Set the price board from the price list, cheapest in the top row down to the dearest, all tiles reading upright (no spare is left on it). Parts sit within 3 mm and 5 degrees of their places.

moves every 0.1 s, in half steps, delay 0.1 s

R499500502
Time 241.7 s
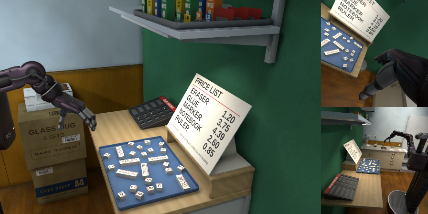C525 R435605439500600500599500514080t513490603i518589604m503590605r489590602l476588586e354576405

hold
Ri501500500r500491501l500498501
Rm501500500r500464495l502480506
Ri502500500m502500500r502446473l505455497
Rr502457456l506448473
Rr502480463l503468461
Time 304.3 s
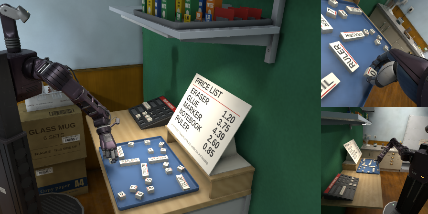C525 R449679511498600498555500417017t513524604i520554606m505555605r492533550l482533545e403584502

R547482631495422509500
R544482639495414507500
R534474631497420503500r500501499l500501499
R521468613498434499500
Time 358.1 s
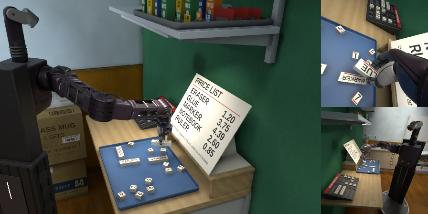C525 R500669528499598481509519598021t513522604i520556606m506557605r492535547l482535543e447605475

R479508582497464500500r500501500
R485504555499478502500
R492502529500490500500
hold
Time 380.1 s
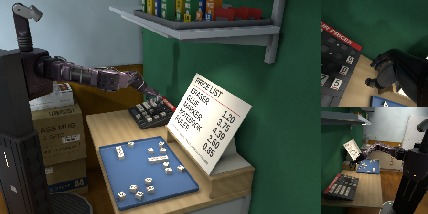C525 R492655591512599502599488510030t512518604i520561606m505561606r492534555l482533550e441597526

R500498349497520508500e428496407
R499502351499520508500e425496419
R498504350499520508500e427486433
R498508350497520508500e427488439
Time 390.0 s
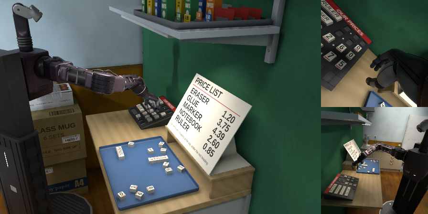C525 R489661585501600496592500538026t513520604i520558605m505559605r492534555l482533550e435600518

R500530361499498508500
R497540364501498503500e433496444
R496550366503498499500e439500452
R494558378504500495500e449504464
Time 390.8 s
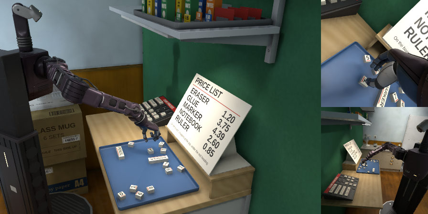C525 R488679539500600500591500541027t513520604i520559605m505559605r492534555l482533550e417600502

R499516497
hold
hold
hold
hold
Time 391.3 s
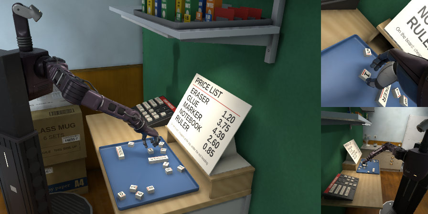C525 R488682537500600500591500541027t513520604i520559605m505559605r492534555l482533550e417601503

R498500506
R499500508
R499500508
hold
hold
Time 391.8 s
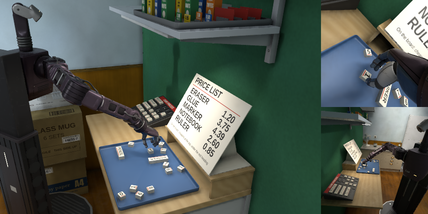C525 R488682538500600500591500541027t513520604i520559605m505559605r492534555l482533550e418601503

R499502504
R497512503
R497524503501502498500
R499528504
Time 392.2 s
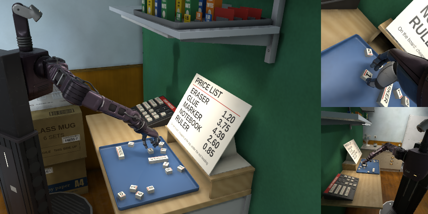C525 R488684538500600499591500541027t513520604i520559605m505559605r492534555l482533550e418601503

R499526502500500500500t500504500i500495500m500495500
R499518502
Ri500495500m500495500
R497502503t500501500i500494500m500495500
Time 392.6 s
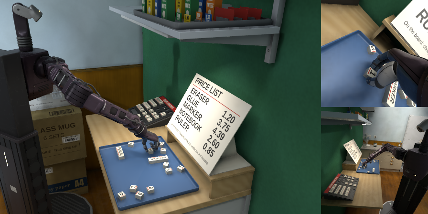C525 R488688538500600500592500540020t513522604i520555605m505555605r492534555l482533550e419604504

Ri500499500m500499500
Rt501507499i499497499m500498499r500500499l500500499
Rt501513497i499495498m500496498r500500497l500500498
Rt501514497i499494498m500495498l501500498
R499490504t501514496i499493497m500493497l501500498
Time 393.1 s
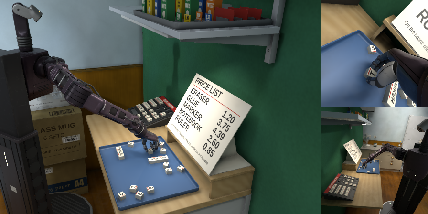C525 R488688538500600500592500540018t513523604i520554606m505554605r492534554l482533549e419604504

R499472504i499492498r500500498l501500498
R498450516498494499500r500500498
R499434538496482499500r500500498l500500498e503466499
R499430572492468499500e516468508
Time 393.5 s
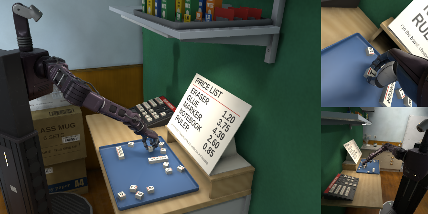C525 R488682540500600499590500543017t512524604i520553606m505554605r492534551l483533547e418600503

R499436606486456497500r499500498l500500498
R499448630484446496500
R501458643483438494500
R500466645484436492500r500501498l500501499e564506558
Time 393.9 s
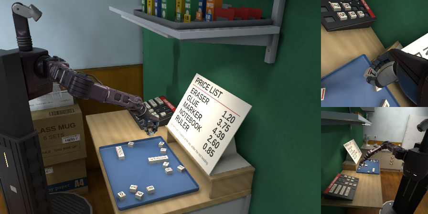C525 R488671557503600492577503564017t512524604i520553606m505554605r492534549l482533545e424596507

R498472644484434490500e562516563
R498478644487432489500
R498482644488432487500
R499488642490434486500t502513496r500501499l500501499
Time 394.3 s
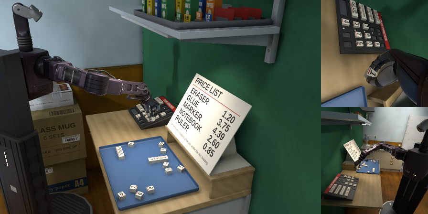C525 R489665584515598485541507591017t512524604i520553606m505554605r492535548l482534544e436598520

R501490643493434485500
R503492642495436485500
R506494641497442486500
R507502631499448487500
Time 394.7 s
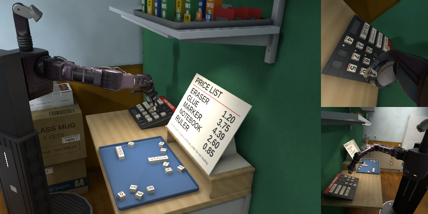C525 R490663612530595489499511599017t513523604i520553606m505554605r492535547l482535543e448600539

R509514614500458487500
R511524581501472492500
R510530548
R507526522
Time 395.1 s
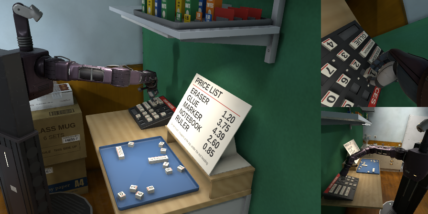C525 R492666636538592499470513595017t513523604i520553606m505554605r492536547l482535543e453604559

R502514507501500498500
hold
hold
hold
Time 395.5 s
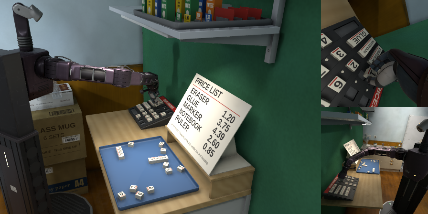C525 R494669638539592500469513594017t513523604i520553606m505554605r492536547l482535543e453606564

hold
R497498497
R498498495
hold
R496498499
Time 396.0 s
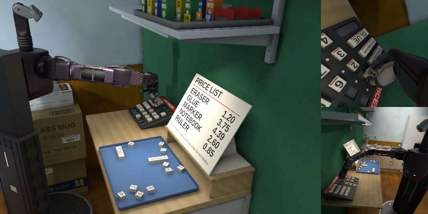C525 R494669638539592500469513594017t513523604i520553606m505554605r492536547l482535543e453606563

hold
hold
R500508500497500501500
R502518501494502504500
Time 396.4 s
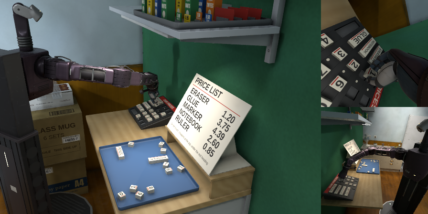C525 R494669638539592500469513594017t513523604i520553606m505554605r492536547l482535543e453606563

R504522501
R504518501497500501500
R502514501
R499512502
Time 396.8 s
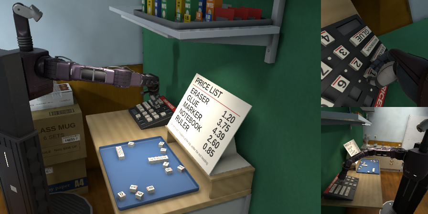C525 R495673638537593497469515594017t513523604i520553606m505554605r492536547l482535543e453607566

R495508502501500503500
R493504502505498508500
R498502499509496521500
R506504496514494531500t501514496m500494498r500501500
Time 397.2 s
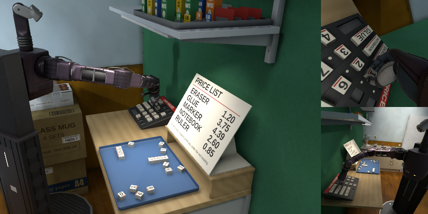C525 R494675638534594499468512594017t513523604i520553606m505553605r492536547l482535543e452610567

R506504496513494524500
R503504497
hold
R498500499
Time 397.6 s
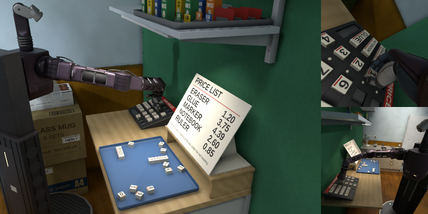C525 R495676638521598506464502593017t513523604i520553606m506553605r492536547l482535543e452613570

hold
hold
hold
Rt501507498i500496499m500497499
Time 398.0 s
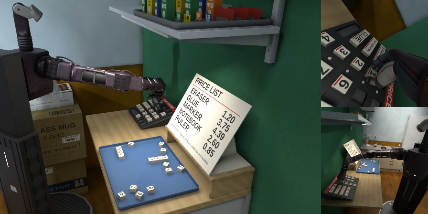C525 R495676638521598506464502593017t513523604i520553606m506554605r492536547l482535543e452613571

Rt500499500i500499500m500499500
Rt500498500i500502500m500502500
Rt500496500i500504500m500504500
hold
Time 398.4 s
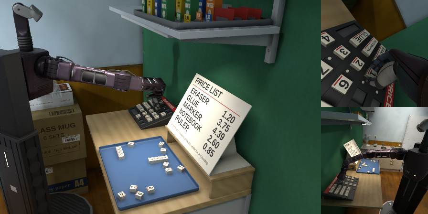C525 R495676638521598506464502593021t513521604i520555606m506555605r492536547l482535543e452613571

Rt500499500i500503500m500503500
Ri500503500r500498502l500500502
Rr500497503l500499503
R494488498i500501499r500498506l501498505
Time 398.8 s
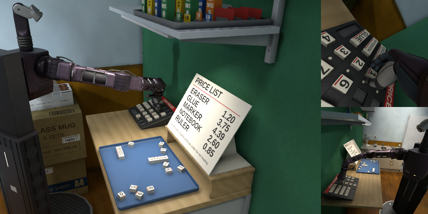C525 R495676638521598506464502593027t513520604i520559606m506558605r492534549l482534544e452613570

R491468497l500499503e504480482
R485448482499510502500r500500503l500500503e507462458
R478434460499526504500r500500502l500500501
R473436424498546506500t500498500i500502500m500503500r500500502l500500501
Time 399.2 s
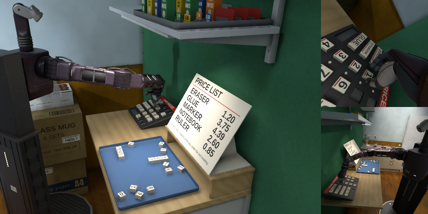C525 R493668635521598504471502596026t513520604i520559605m506558605r492534553l482533548e453606562

R470454389500562506500l500500501
R471474364501574509500
R475490352503582510500r500500501l501499501
R482500353503586510500
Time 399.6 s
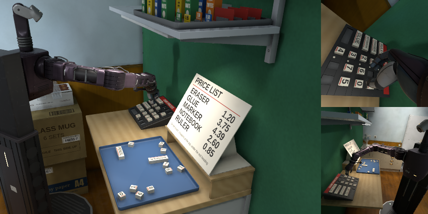C525 R488662610516599496518501598031t512518604i520561605m506561605r492534555l482533549e446600534

R488506353505590510500
R494510355505592510500e434482408
R499516353505594508500e432492418
R508520356508592507500
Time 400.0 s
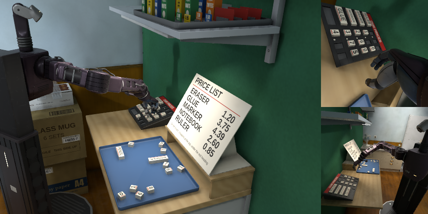C525 R487663584507599492566501575031t512518604i520561605m506561605r492534556l482532550e436596519

R519524356509592505500
R533530357508590503500
R548536364506584502500e481518482
R556546382506574500500
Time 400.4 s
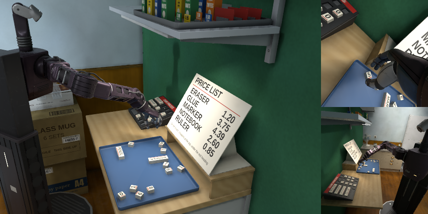C525 R491668555500600496597500523031t512518604i520561605m506561605r492534556l482532550e425596508

R557554410504562500500
R550552444503544499500
R537546475501526498500
R523530496501514498500
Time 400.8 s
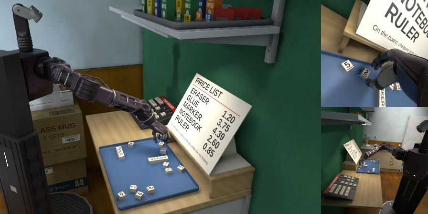C525 R502680538499600500599501484031t512518604i520561605m506561605r492534556l482532550e429601511

R509514503
hold
R499498502
hold
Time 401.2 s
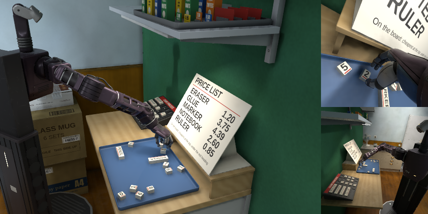C525 R503682538500600500598500481031t512518604i520561605m506561605r492534556l482532550e430602513

R499500504
R499514504500498500500
R499526504500496500500
R499530502
R499524502t500504500i500496500m499495500
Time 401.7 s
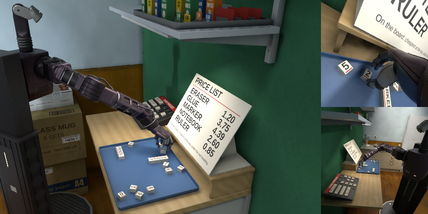C525 R503684538500600500598500483031t512518604i520561605m506561605r492534556l482532550e431602514

R497516501
R497508503t500504500m500495500
R497502501t500504500i500496500m500495500
Rt500501500i499500500m500499500
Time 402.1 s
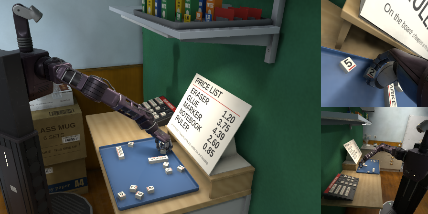C525 R503688538500600500599500483024t513521604i520558605m505557605r492534556l482532550e433603516

Rt501506499i499498500m500497499r500500499l500501499
Rt501512497i499496499m500495498r500500497l500500498
Rt501513497i500495499m500494498
Rt501513496i500493498m500492497l501500498
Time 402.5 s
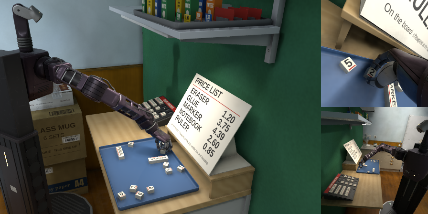C525 R503688538500600500599500483022t513522604i519557605m505557605r492534554l482533548e433603516

R499500502r500500498l501501498
R499502502r500500498
R499502504t501513497i499494499r500500498l500500498
hold
Rm499493498r500500498l500500498
hold
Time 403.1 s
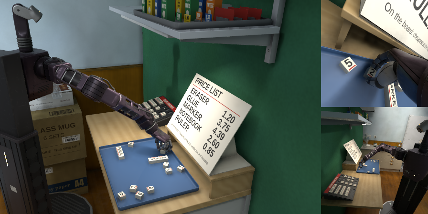C525 R503688538500600500599500483021t513522604i520556605m506556605r492533550l482533545e433603516

hold
R492484499r500501498l500501499
R484464498498498499500e474496473
R480434497500496496500e455492456
R476412506499492491500
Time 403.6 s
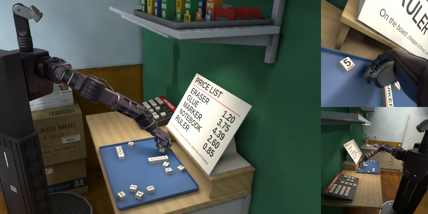C525 R501682538501600500599499484021t513522604i520557605m505556605r492534548l482534544e428602511

R461410537497486486500r499501499l500501499
R448422577495484485500
R452442612495482485500
R464460632493480485500
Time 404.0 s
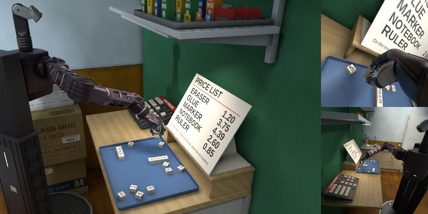C525 R494668547509600498599491492021t513522604i520557605m505556605r491535547l482535543e422600506

R482474641494478483500
R494480643494478483500
R501484643495478485500
R503486642495478485500
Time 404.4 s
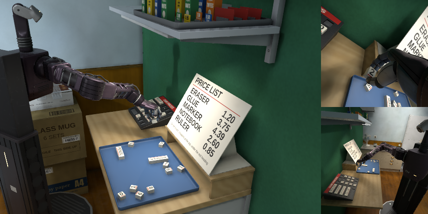C525 R492662573521598496598479507021t513522604i520557605m505556605r491535547l482535543e431601513

R506492641497478484500
R508496639497478484500
R511502638497480486500
R512508635497480486500e549498616
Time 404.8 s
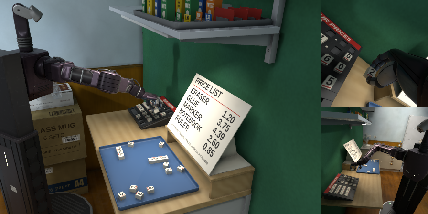C525 R494661601532595497593470522021t513522604i520557605m505556605r491535547l482535543e444601532

R513518620498484489500e536500616
R515526599499486491500e524502598
R511534562500492494500
R510534531501494496500
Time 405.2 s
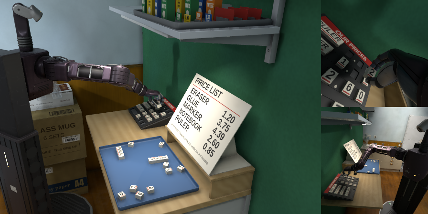C525 R497665623538592499588464532021t513522604i520557605m505556605r491535547l482535543e452601554

R505522510501498498500
hold
hold
hold
hold
